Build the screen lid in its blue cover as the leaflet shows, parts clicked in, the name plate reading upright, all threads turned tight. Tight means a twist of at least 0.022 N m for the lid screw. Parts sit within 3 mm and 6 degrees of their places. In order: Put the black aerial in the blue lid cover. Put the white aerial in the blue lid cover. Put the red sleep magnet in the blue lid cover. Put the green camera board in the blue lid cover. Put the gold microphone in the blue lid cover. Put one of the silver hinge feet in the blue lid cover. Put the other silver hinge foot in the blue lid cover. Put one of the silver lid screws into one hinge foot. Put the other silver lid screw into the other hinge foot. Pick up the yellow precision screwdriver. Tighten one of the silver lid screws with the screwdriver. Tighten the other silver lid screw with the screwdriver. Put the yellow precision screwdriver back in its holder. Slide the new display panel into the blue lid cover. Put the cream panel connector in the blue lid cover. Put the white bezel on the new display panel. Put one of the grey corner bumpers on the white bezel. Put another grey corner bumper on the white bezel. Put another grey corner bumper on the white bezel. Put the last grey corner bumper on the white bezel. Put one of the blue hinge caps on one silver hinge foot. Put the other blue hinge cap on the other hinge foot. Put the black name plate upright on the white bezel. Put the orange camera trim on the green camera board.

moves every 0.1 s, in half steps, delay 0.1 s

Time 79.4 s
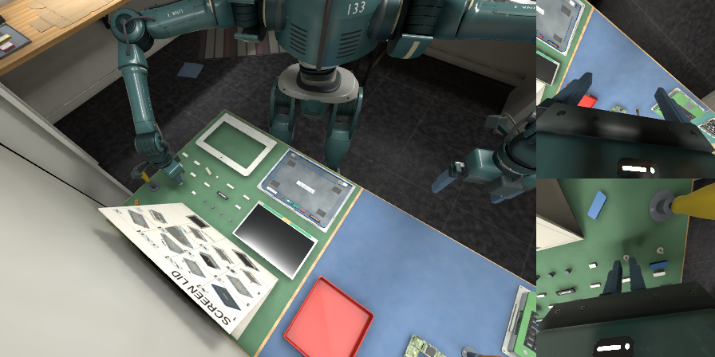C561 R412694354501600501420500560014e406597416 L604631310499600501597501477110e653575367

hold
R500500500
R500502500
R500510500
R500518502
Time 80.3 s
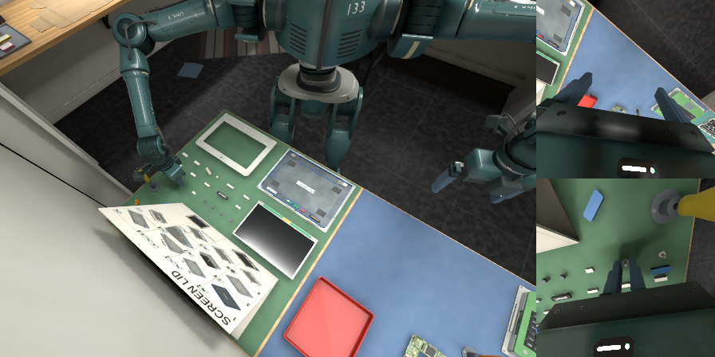C561 R412698354500600500420500560014e406599415 L604631310499600501597501477110e653575367

hold
R500500500500500500496
hold
R500500500500500500497
hold
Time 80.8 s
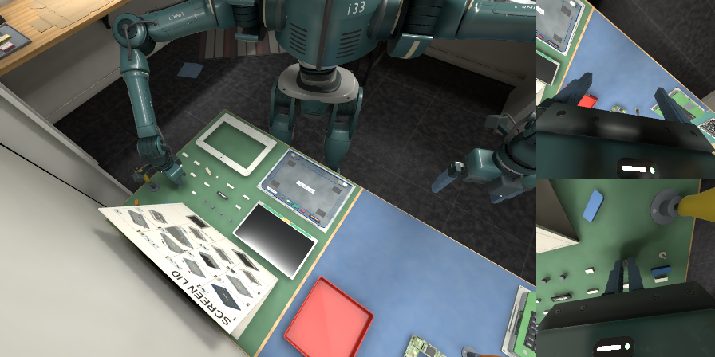C561 R412698354500600500420500560010e406599415 L604631310499600501597501477110e653575367

R500500500500500500497
hold
hold
R500500500500500500505
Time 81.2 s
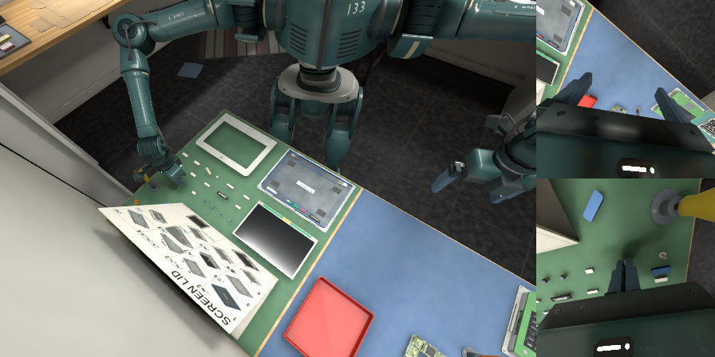C561 R412698354500600500420500560003e406599415 L604631310499600501597501477110e653575367

hold
hold
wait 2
R500492500
R504484502
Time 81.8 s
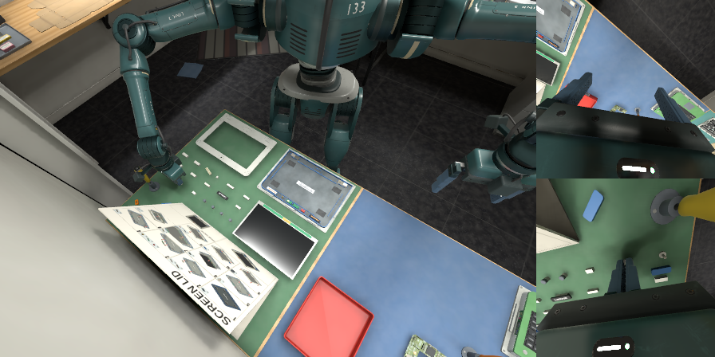C561 R412698354500600500420500560004e406599415 L604631310499600501597501477110e653575367

R522470500
R548464498
R580474497500500498500
R608490497
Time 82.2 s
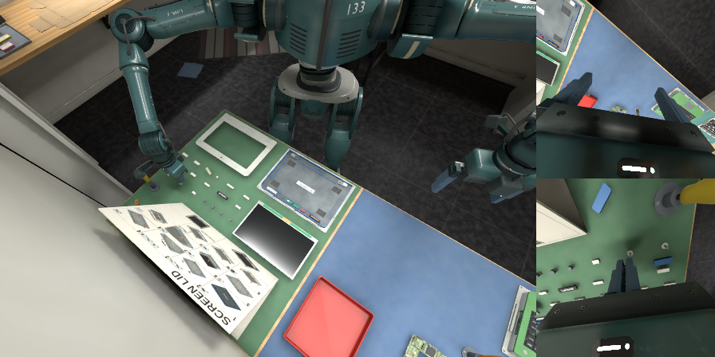C561 R417693354500600500420500560004e406597416 L604631310499600501597501477110e653575367

R620500498500498498500e513496459
R620504500498500498500
R618502498498500498500
R618502498
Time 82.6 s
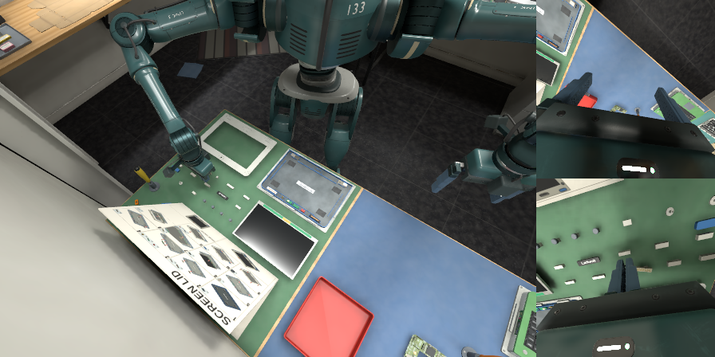C561 R442692354501600499420502559004e408596409 L604631310500600501597501477110e653575367

R620502498500500496500
R620502498e539508433
R620500498498500498500
R620500498498500498500
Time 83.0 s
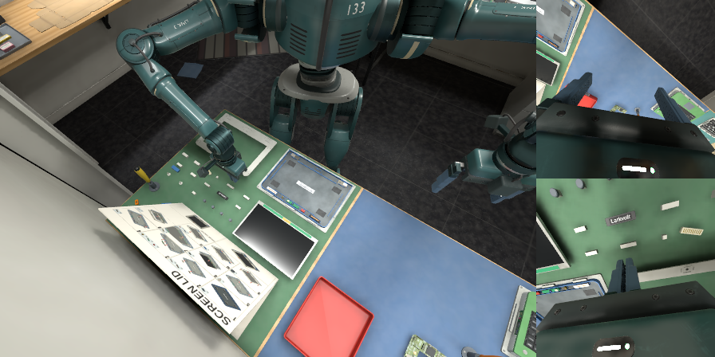C561 R467692354503600499420503559004e415599395 L604631310500600501597501477110e653575367

R618502498
R618502498498500498500e571522432
R618502498498500496500e577518435
R620500498e583522441
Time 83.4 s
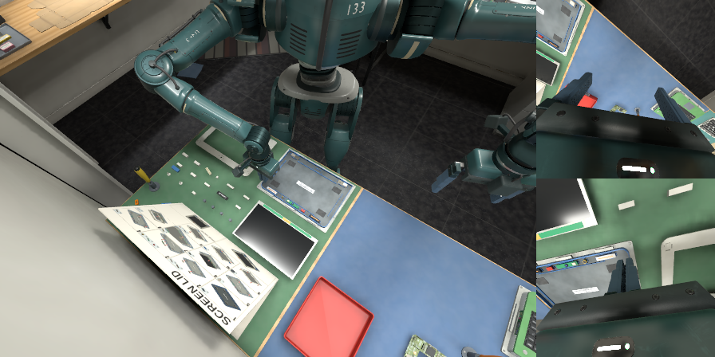C561 R493692353503600498420504559004e429603380 L604631310500600501597501477110e653575367

R620500498e588524447
R620502498498500498500e594522452
R618502498
R618502498
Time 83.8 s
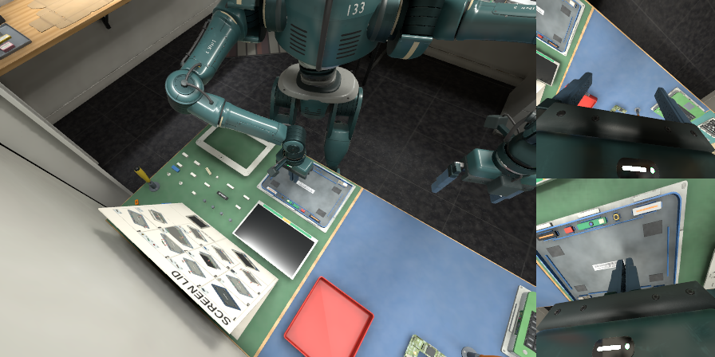C561 R519693353505600497420506559004e448608368 L604631310500600501597501477110e653575367

R614500499498500496500
R606502499
R592506498
R572510498
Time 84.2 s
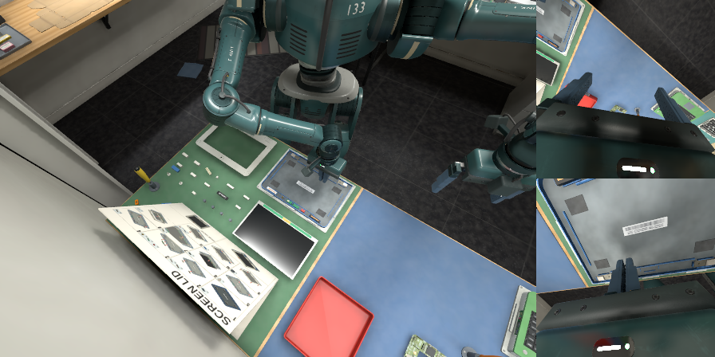C561 R541693353506600496420507559004e470613363 L604631310500600501597501477110e653575367

R550514500
R530516500
R514512501 L500500500
hold
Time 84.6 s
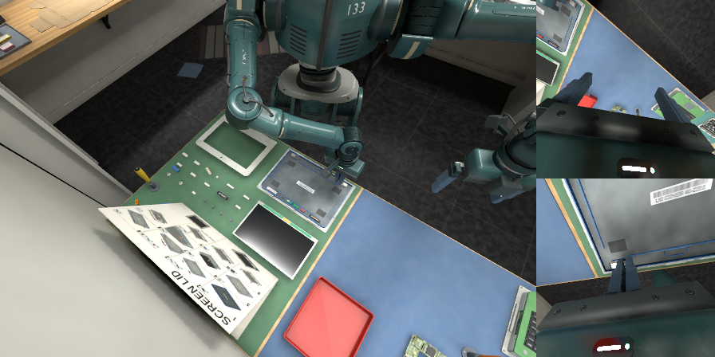C561 R555695353506600496420508559004e481617363 L604631310500600501597501477110e653575367

hold
hold
R500504498
R500506498
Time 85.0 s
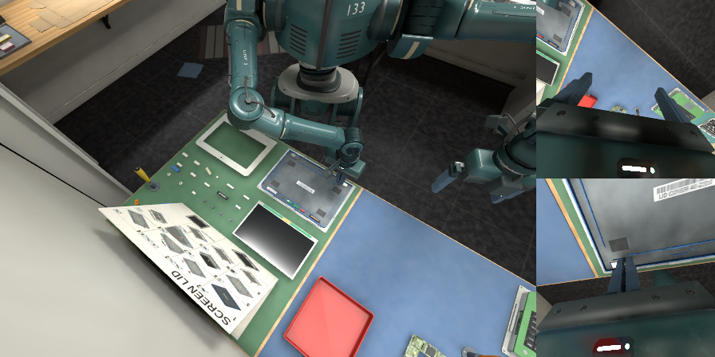C561 R556696353507600495420508559004e482617363 L604631310499600501597501477110e653575367

R500504500500498498500
hold
R500500500500500500500
hold
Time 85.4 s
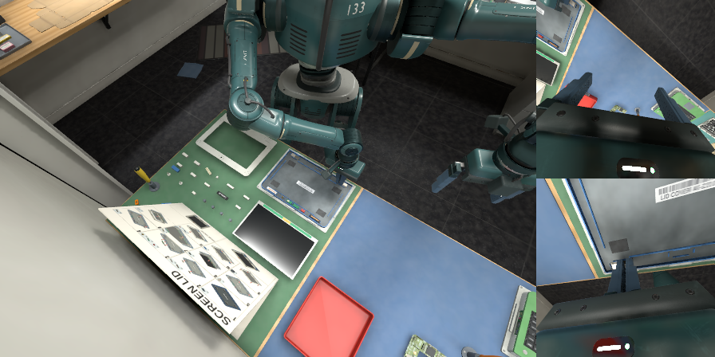C561 R556697353508600495419509558004e481618363 L604631310499600501597501477110e653575367

hold
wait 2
R500502500
hold
R500502500e502494498
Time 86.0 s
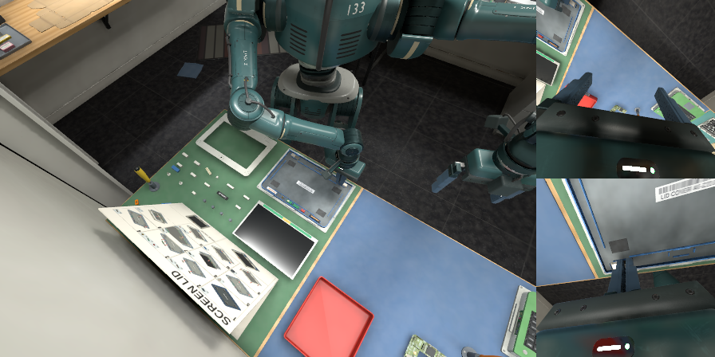C561 R557697353507600495419509559004e482618363 L604631310499600501597501477110e653575367

R500502500
R500502500
hold
hold
